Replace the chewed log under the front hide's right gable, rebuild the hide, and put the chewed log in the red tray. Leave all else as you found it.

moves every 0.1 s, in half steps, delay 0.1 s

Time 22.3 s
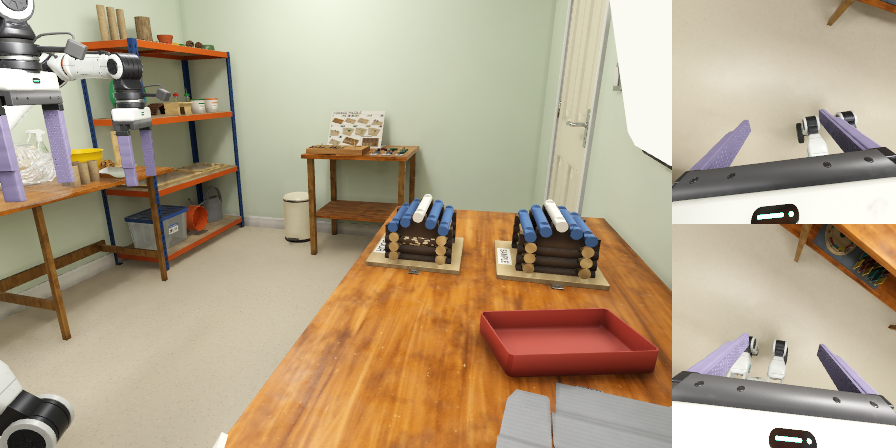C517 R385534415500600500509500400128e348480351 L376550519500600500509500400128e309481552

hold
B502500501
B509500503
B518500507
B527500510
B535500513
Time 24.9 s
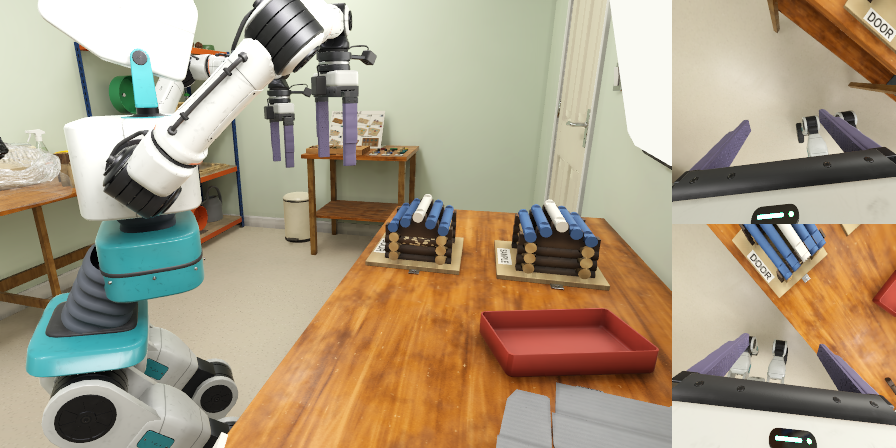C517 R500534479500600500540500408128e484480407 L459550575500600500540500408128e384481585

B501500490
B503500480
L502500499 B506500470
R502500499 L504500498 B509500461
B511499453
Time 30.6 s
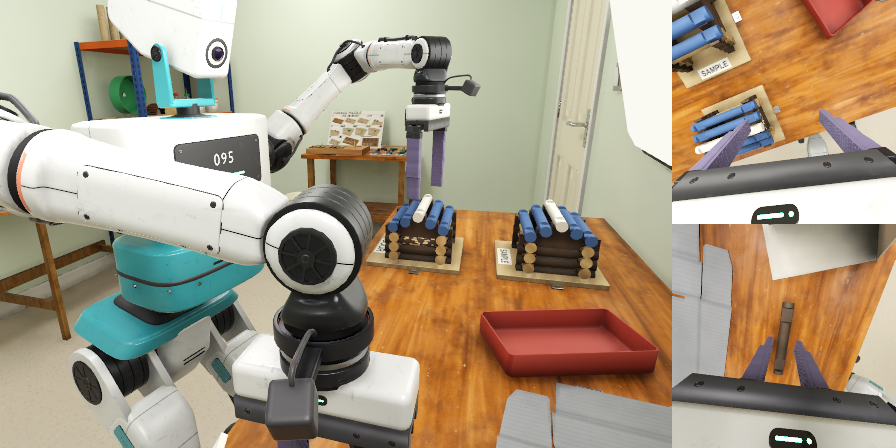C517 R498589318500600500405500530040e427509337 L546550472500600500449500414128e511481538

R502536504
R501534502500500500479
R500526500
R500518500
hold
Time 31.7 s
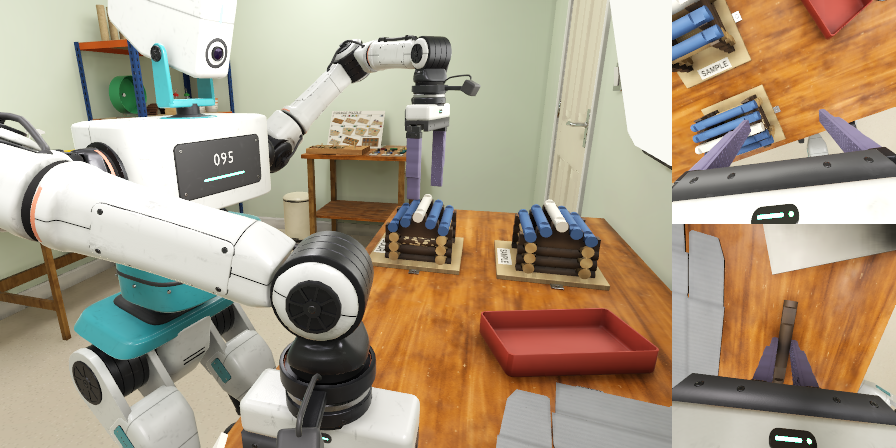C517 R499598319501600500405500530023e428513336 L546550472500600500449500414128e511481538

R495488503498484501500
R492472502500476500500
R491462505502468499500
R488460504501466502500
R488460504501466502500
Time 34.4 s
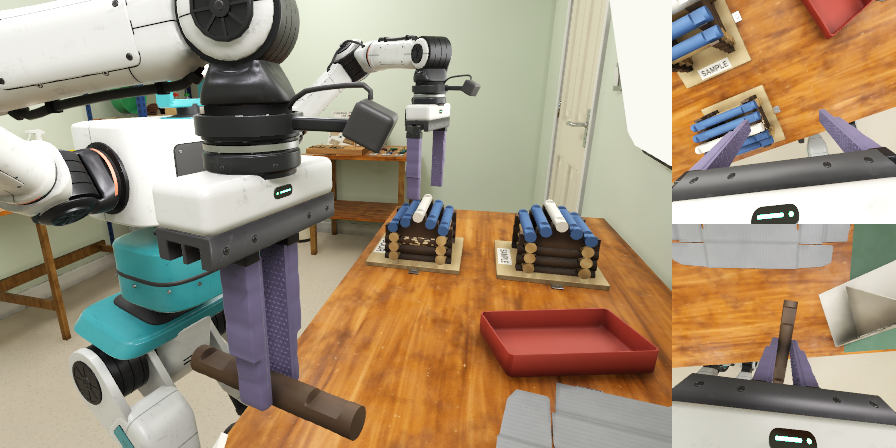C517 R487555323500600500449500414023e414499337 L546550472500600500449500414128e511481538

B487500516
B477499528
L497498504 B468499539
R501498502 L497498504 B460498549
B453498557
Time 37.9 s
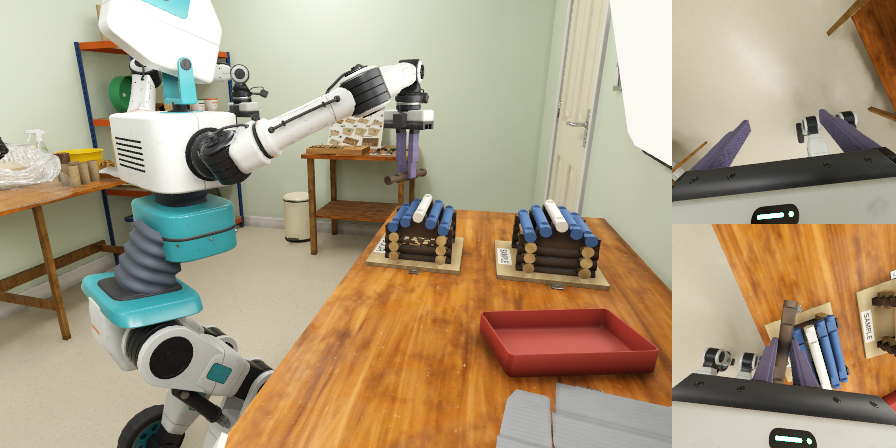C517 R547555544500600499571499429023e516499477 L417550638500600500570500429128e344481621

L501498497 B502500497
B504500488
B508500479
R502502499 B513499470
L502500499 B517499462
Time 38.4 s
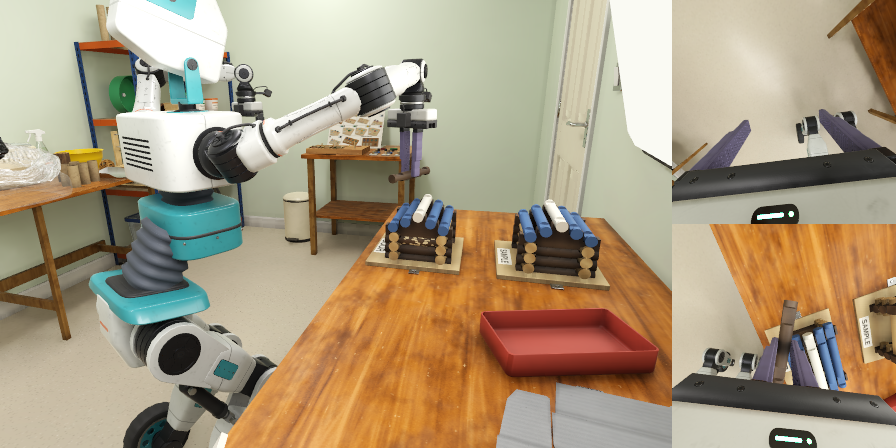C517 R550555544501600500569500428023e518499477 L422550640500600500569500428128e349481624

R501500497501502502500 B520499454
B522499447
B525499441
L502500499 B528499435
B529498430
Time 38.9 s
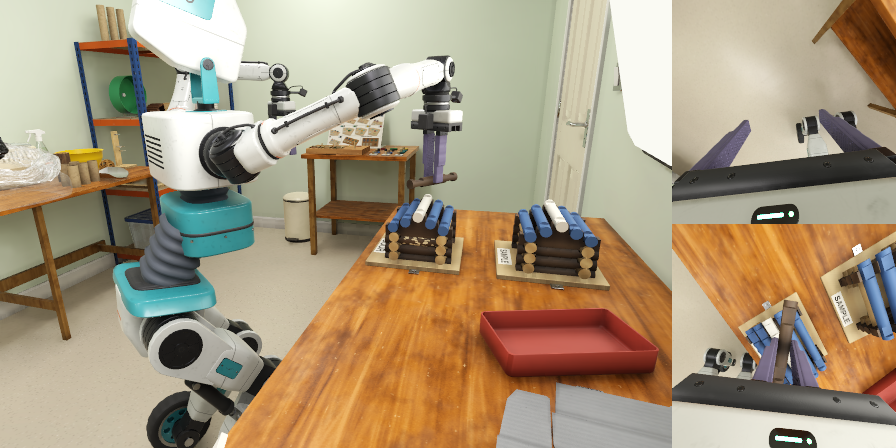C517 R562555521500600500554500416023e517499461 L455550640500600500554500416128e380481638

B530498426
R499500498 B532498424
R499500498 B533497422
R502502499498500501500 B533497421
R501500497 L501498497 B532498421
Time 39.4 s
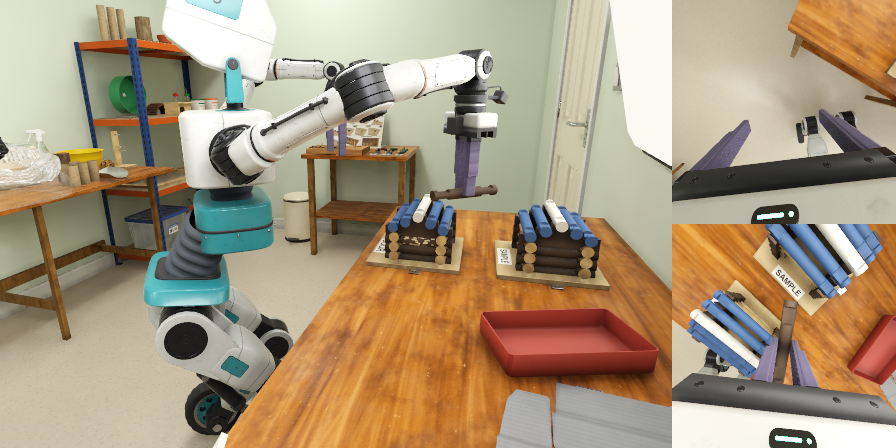C517 R571555483500600500527500404023e511499438 L503550628500600500528500404128e430481647

B532498423
B531498426
R500500500 L500500500 B530498429
B528498433
B525498438
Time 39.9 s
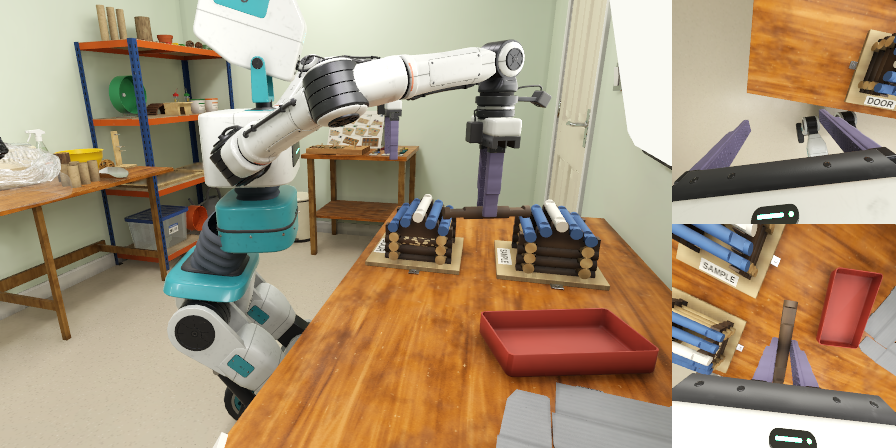C517 R569555443500600500498500400023e499499418 L546550601500600500498500400128e483480641

B523499444
B520499451
R501500502 L499500503 B517499459
B514499467
B510500475
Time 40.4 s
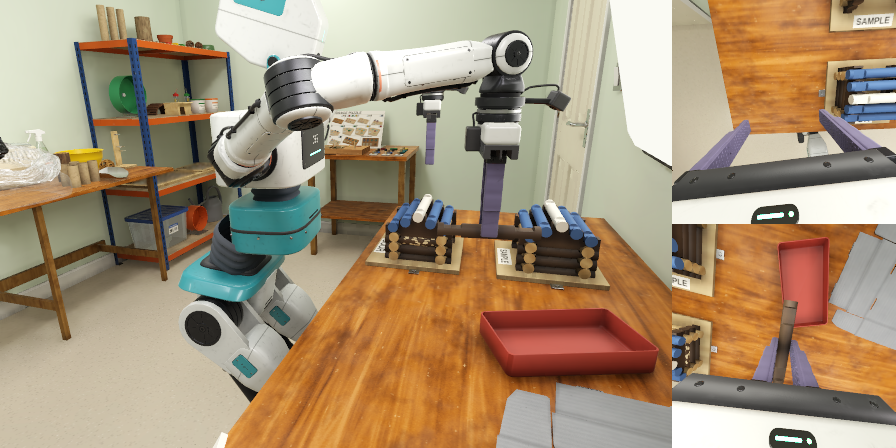C517 R560555416500600500477500403023e487499407 L570550576500600500478500402128e517481628

R501500502 B507500484
R502498504 L499500503 B503500493
hold
hold
hold
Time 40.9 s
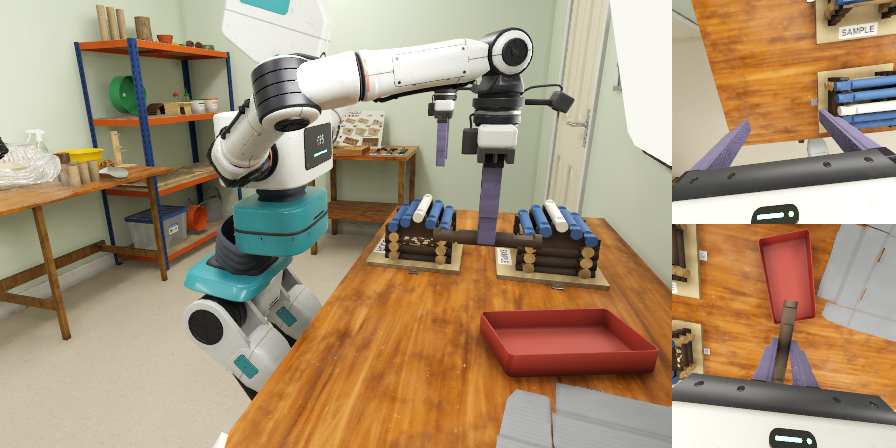C517 R557555410500600500472500404023e484499404 L576550569500600500473500404128e525481624

hold
R489514514
R480532531
R470548547
R460558559
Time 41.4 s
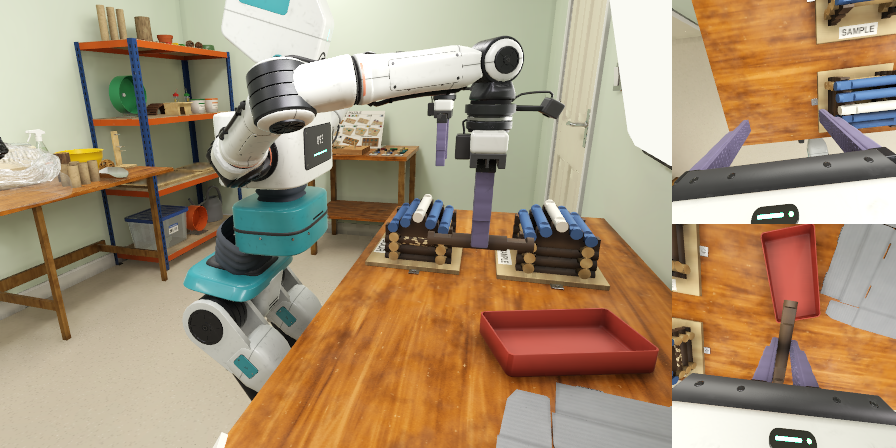C517 R555558414500600500472499404023e482500403 L576550569500600500473500404128e525481624

R457564565503502501500
R457566565
R457566565501502502500e488512490
R455566566e495508494
R457566565e500510496
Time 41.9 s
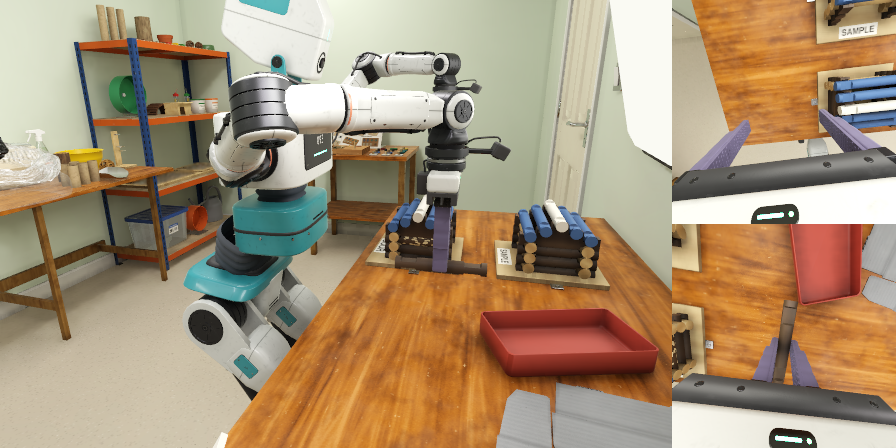C517 R544576431500600500471500404023e476505399 L576550569500600500473500404128e525481624

R458566562502502499500
R462562558
R467554549
R481542528
R494528510500500500517
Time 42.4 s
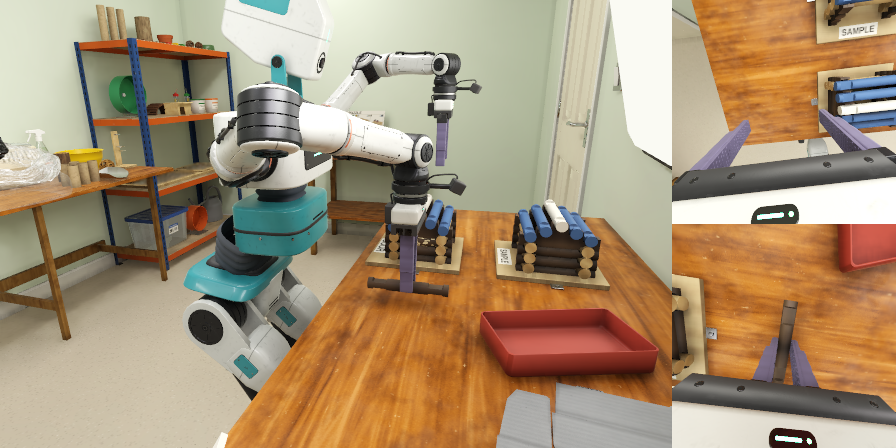C517 R533594448500600500470500405023e479508398 L576550569500600500473500404128e525481624

R499516503
R500506500
hold
hold
hold
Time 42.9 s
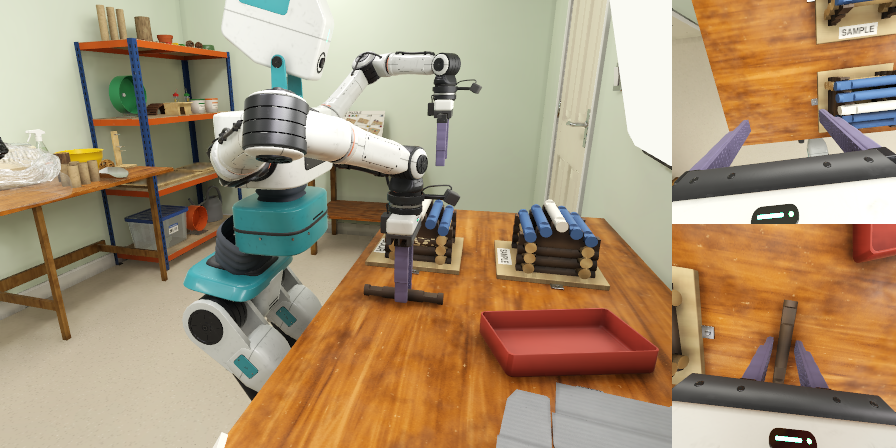C517 R532598449500600500470500405040e480510399 L576550569500600500473500404128e525481624

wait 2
R501476502
R502448504e490476503
R503422505e488466506
R502404508e489462510
R503398510501500502500e490460512
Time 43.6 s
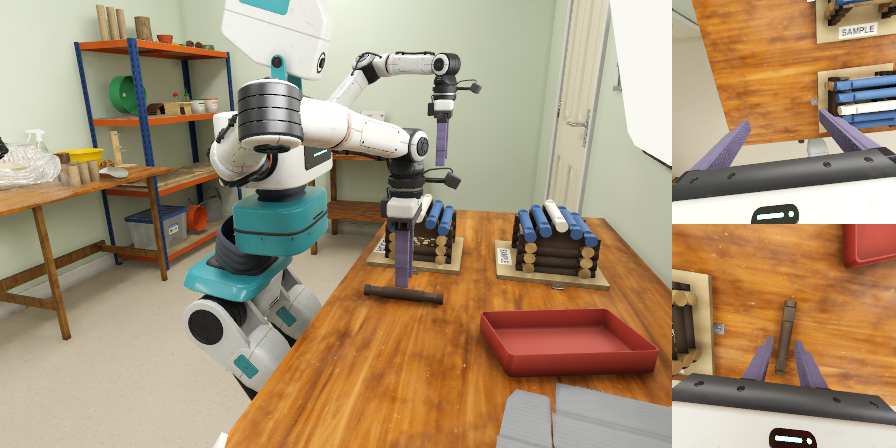C517 R532588450500600500470500405040e478505399 L576550569500600500473500404128e525481624

R502402508e493464513
R503422505e495472512
R502448504
R501474502
hold
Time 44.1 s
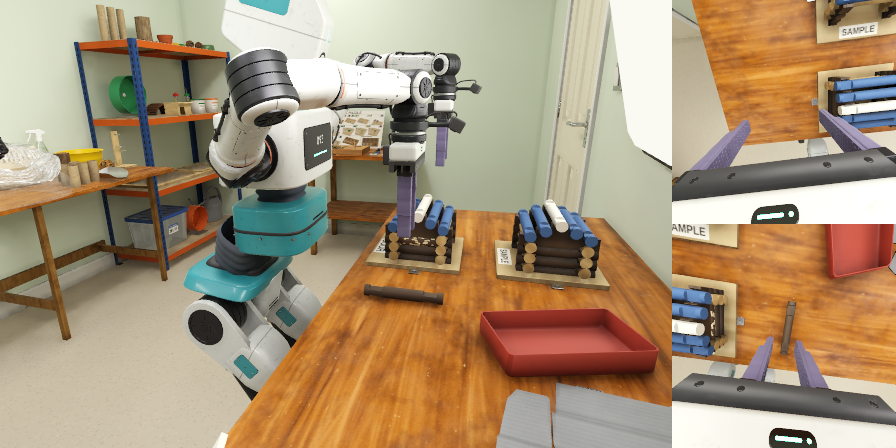C517 R533564452500600500470500405040e476497402 L576550569500600500473500404128e525481624

hold
hold
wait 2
L501500502
L500498504
L500494509497500499500
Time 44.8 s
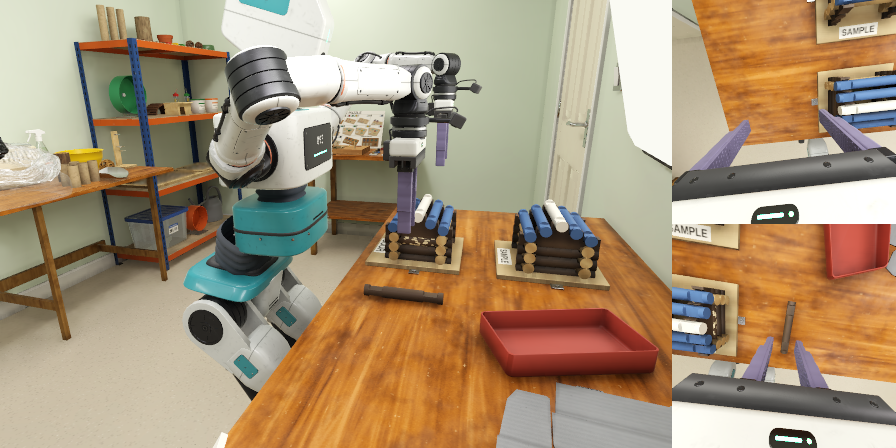C517 R533563452500600500470500405040e476497402 L576550569500600500473500404128e525481624

L500492513496500497500e486500516
L500492518495500496500e481500519
L501488520493500495500e478504523
L501486524491502496500e476508528
L500486527491502496500e473510530
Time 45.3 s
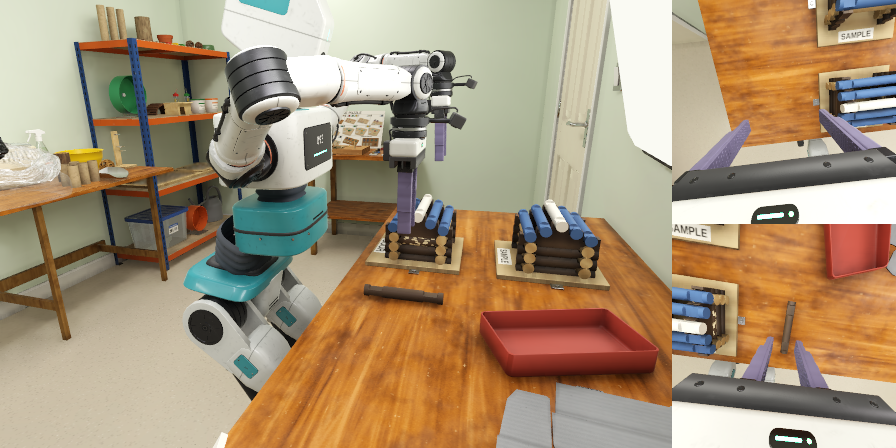C517 R533563452500600500470500405040e476497402 L576547574503600495472496404128e521482629

L499486528490502494500e470514533
L496486527487504493500e466518538
L496488527486504491500e464522539
L495488525485506492500e464526539
L493490522484508490500e467534540
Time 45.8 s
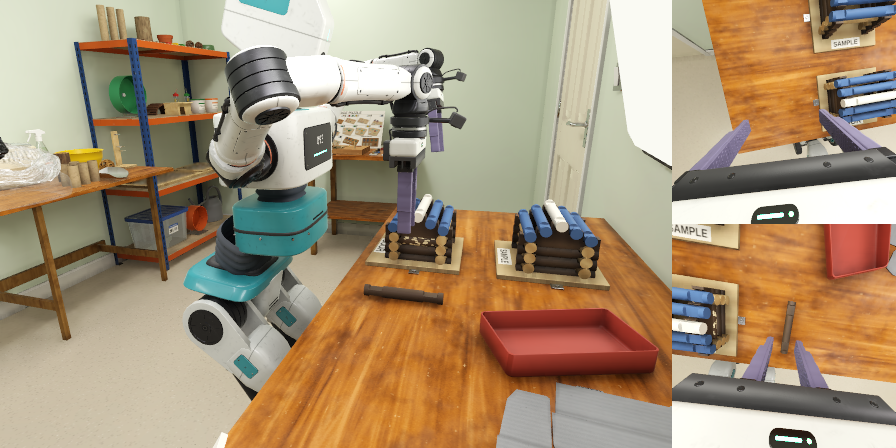C517 R533563452500600500470500405040e476497402 L575543581510598482468486406128e512486639

L490492516482510491500e467540540
L490494512481512490500e470546538
L490494503480516488500e474552536
L490496494477518487500e481558532
L490498485477520487500e486564530
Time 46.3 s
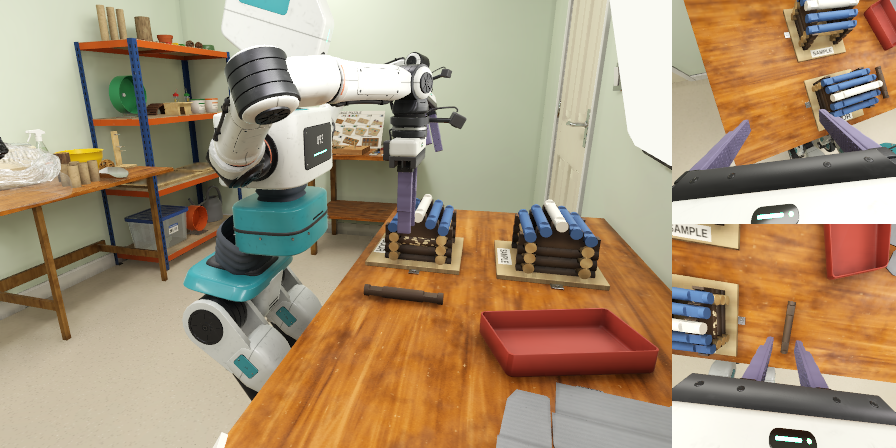C517 R533563452500600500470500405040e476497402 L573541584516591462455473415128e503499651

L489496474477524485500e494566523
L488494463477528482500e503572519
L489492456477530482500e513570511
L488490450477530482500e521566505
L487490444478532484500e529566499
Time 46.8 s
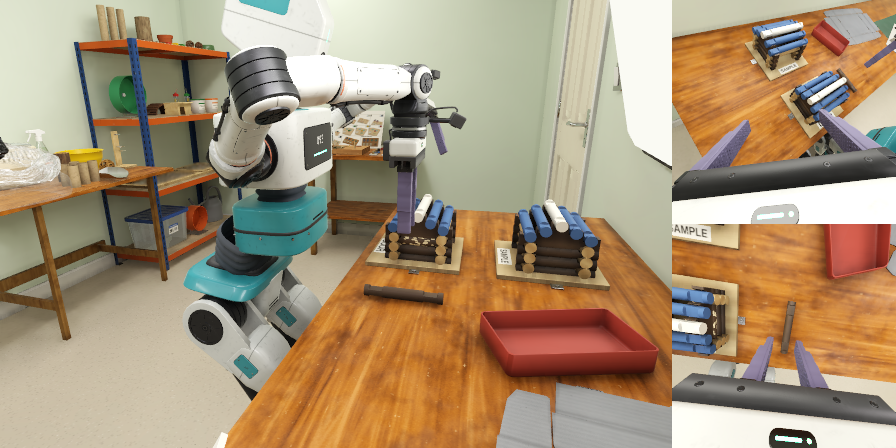C517 R533563452500600500470500405040e476497402 L570540575517577438430465437128e503518657

L486492442481532485500e538564491
Re500500500 L489496443483530489500e548556484
L488496441487530493500e556542478
L487498439491530496500e560534472
L488502441495530496500e561524466
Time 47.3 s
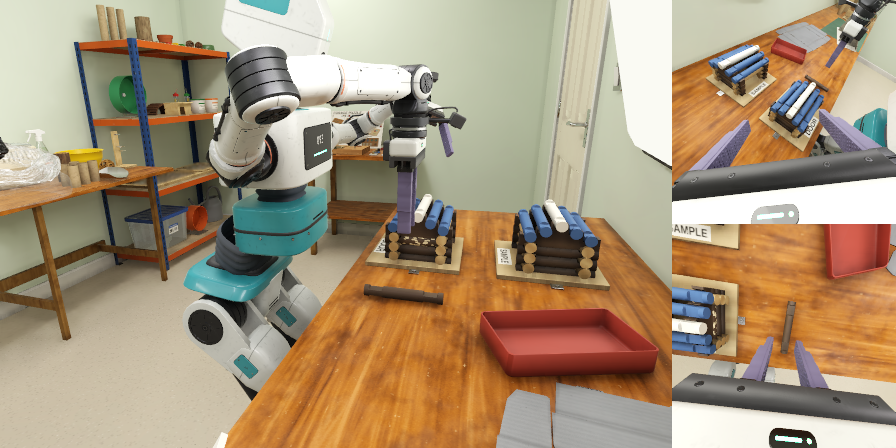C517 R533563452500600500470500405040e476496402 L566538558503564423412466467128e515534653

L486504442500532496500e567512459
L484504438503532496500e567500454
L480504440507530496500e560490455
L478504444512530492500e556478455
L477506447515530490500e554468452
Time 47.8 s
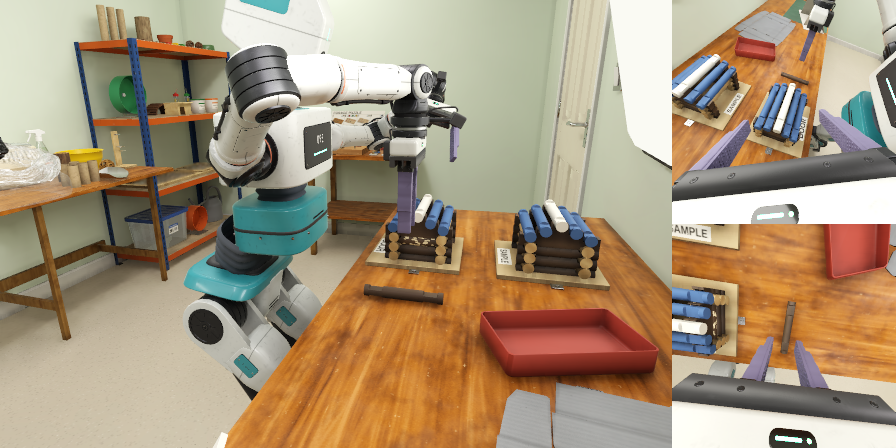C517 R533563452500600500470500405040e476496402 L561539542483567428405470495128e533537641

L479506450517528489500e550460449
Re498496501 L480508456519526488500e541454449
L482510464520524487500e535448450
L485508472522522486500e529446451
L489506479524520485500e524440450
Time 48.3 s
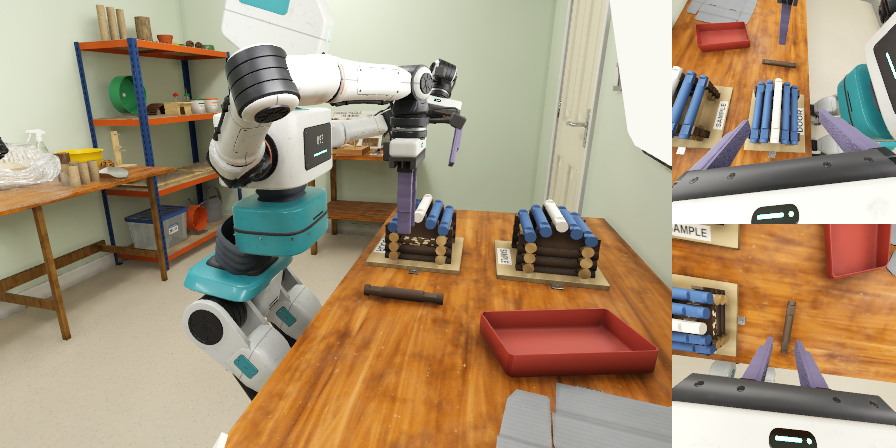C517 R533564452500600500470500405040e476496403 L555541530474581447403480516128e546525627

L492506484526516484500e514436457
L495506491525514483500e508436458
L500504496525512483500e503442462
L504504500523510484500e498444465
L506502503521508485500e492446468
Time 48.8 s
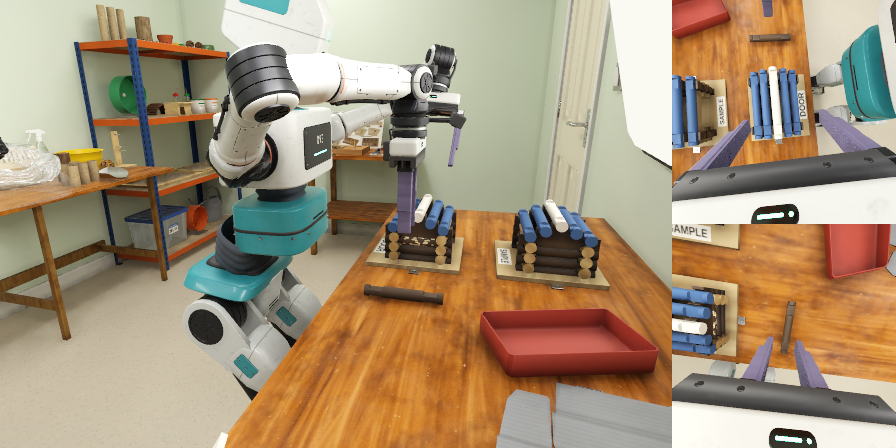C517 R533563452500600500470500405040e476496403 L554543527482594473404490527128e549508614

L507500505522506486500e491450469
L508498507520504487500e490454472
L509496509516504487500e489460479
L509494509514502488500e488466481
L509494509513500491500e489470483
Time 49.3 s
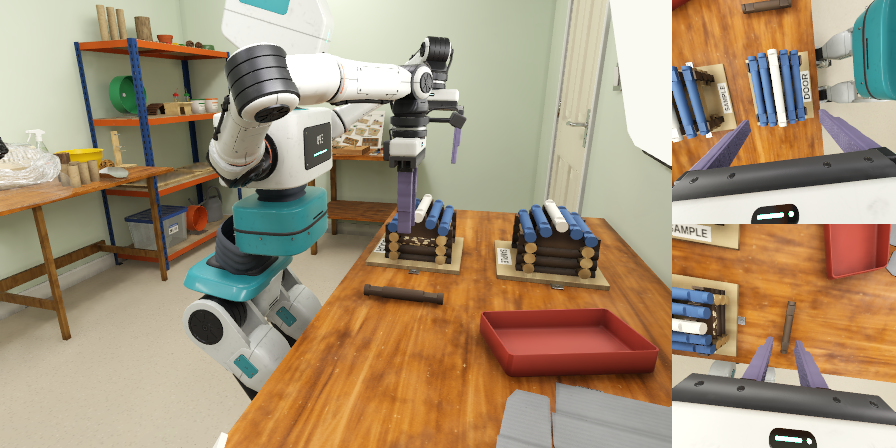C517 R533563452500600500470500405040e476496403 L556543529494599491405497530128e547495606

L508496507512500492500e490476485
L505496506508502494500e493484490
L505498504504502495500e495488494
L504498503504500498500
hold
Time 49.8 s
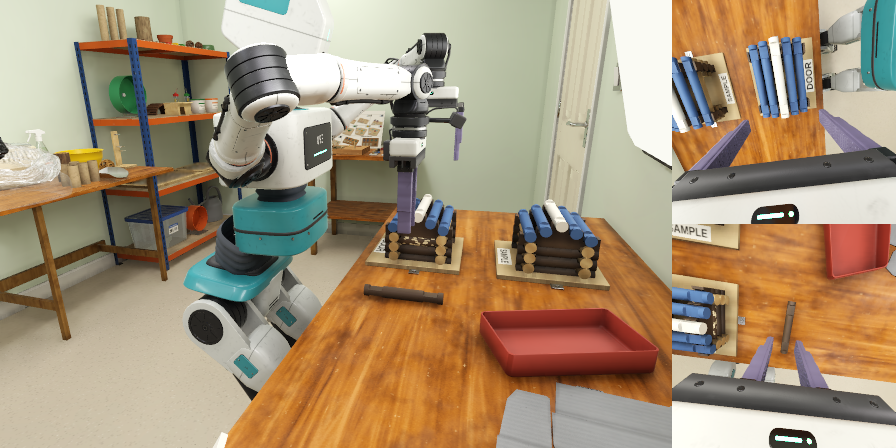C517 R533563452500600500470500405040e476496403 L558542530500600500405500531128e544489603

hold
hold
L496512488500500500485
L492526475499500498460
L487542462499500498460
L486554451500500500460
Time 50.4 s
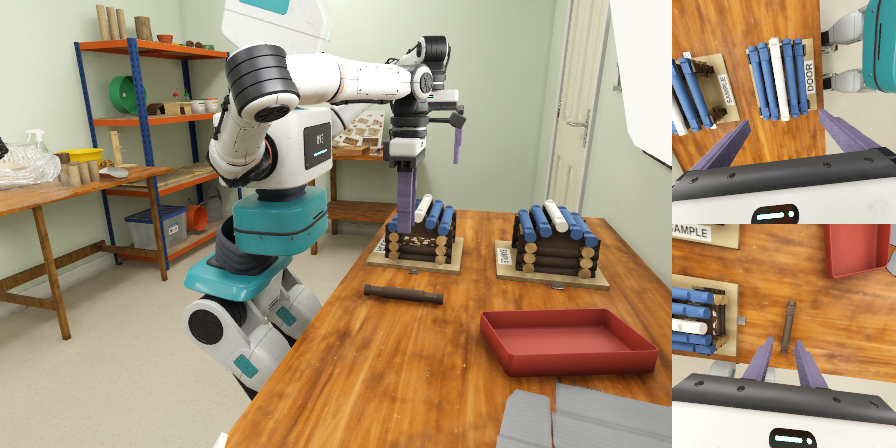C517 R533563452500600500470500405040e476496402 L557544528500600500405500530127e545489601

L485558449498500501460e515510459
L486554451498500501460e511508461
L487540462498500501473
L492526475
L496512488
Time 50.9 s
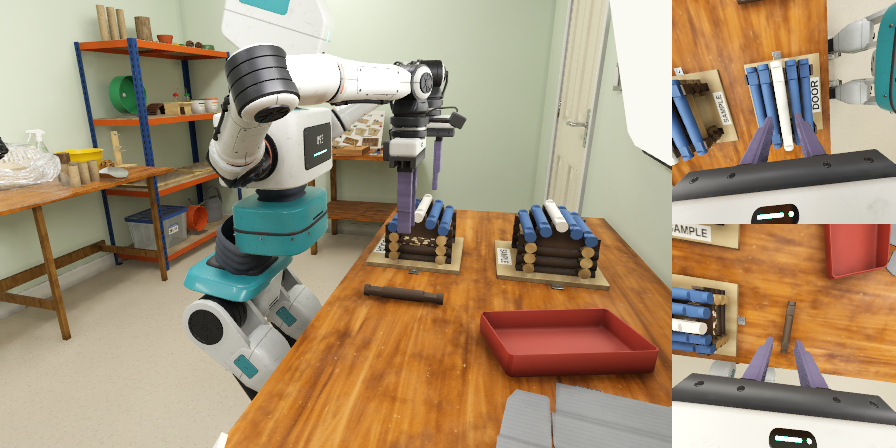C517 R533563452500600500470500405040e476496403 L553558515500600500405500530040e549491590

L500504496499500498500
L500500500
hold
L500502500
L501518502
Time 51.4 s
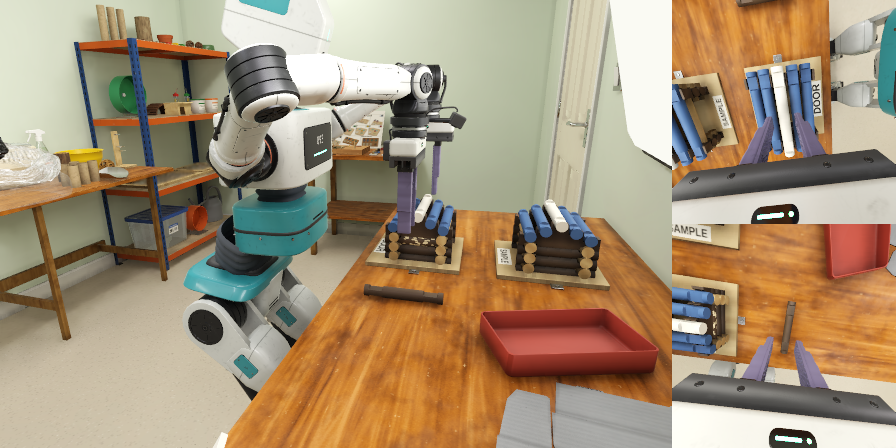C517 R533563452500600500470500405040e476496403 L553560513500600499405501530040e549492589

L502536504501500502500
L502542504
L501538502500500500479
L500522500
hold
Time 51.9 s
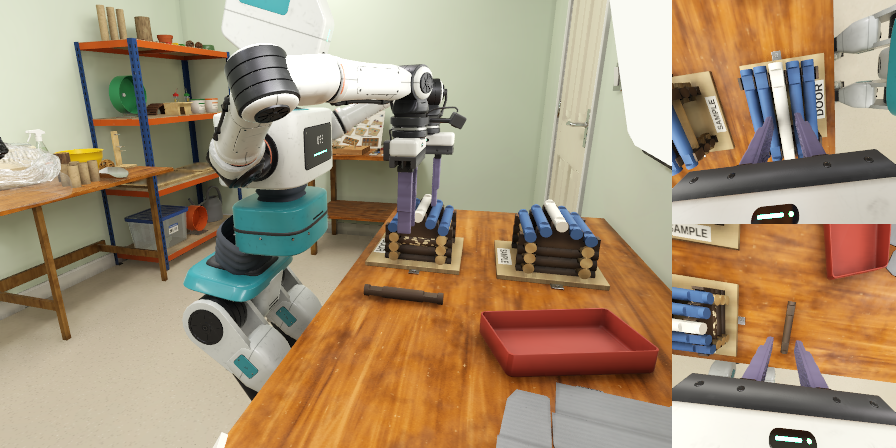C517 R533563452500600500470500405040e476496403 L553569514500600500405500530040e551496589

hold
L500500500
hold
L500500500500500500494
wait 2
L500478500
L504456503e488478504
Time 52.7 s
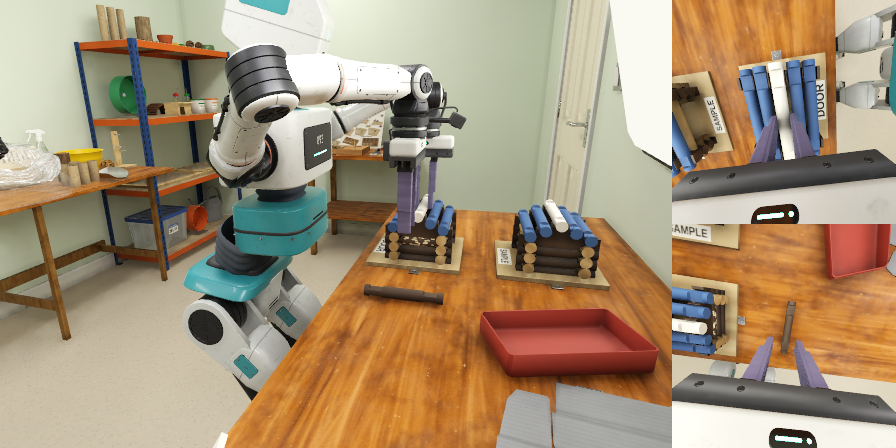C517 R533563452500600500470500405040e476496403 L553569514500600500405500530023e552496589

L519448519
L538456539
R501500502 L555480555
L565502565
L571512572e497520551
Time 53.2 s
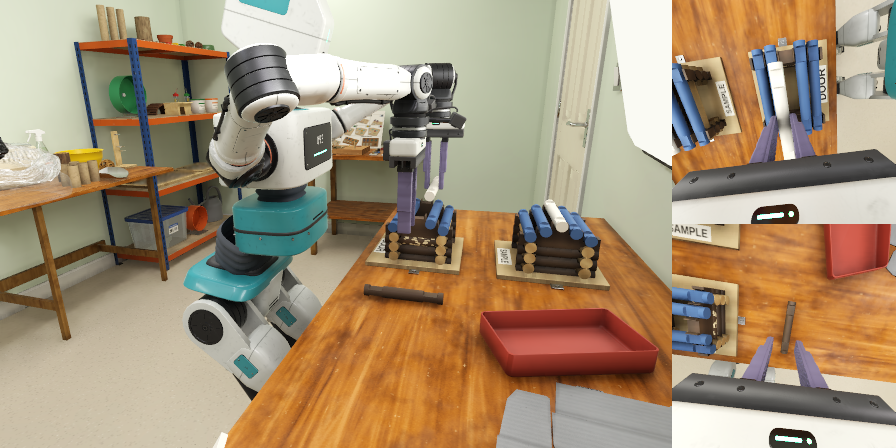C517 R533563452500600500470500405040e476496403 L563559523500600499405500530023e549494596

L571514572e494516546
L570512570e494518541
L570512570e496522536
L571514572e496520531
L571516572
